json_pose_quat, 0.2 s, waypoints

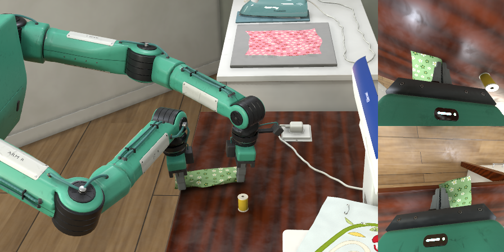R 584 30 17, 6 14 -99, -18 97 13, 2. L 743 64 22, -11 10 -99, 19 -97 -12, 2. Camera 848 -1394 949, -14 88 -46, 99 13 -7
{"right": {"position": [0.584, 0.030, 0.017], "rotation": [0.035, -0.090, 0.993, 0.070], "gripper": 0.002}, "left": {"position": [0.743, 0.064, 0.022], "rotation": [0.055, -0.992, -0.100, 0.052], "gripper": 0.002}}

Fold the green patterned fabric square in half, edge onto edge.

{"right": {"position": [0.576, 0.026, 0.017], "rotation": [0.041, -0.020, 0.996, 0.071], "gripper": 0.001}, "left": {"position": [0.738, 0.038, 0.022], "rotation": [0.063, -0.996, -0.031, 0.047], "gripper": 0.001}}
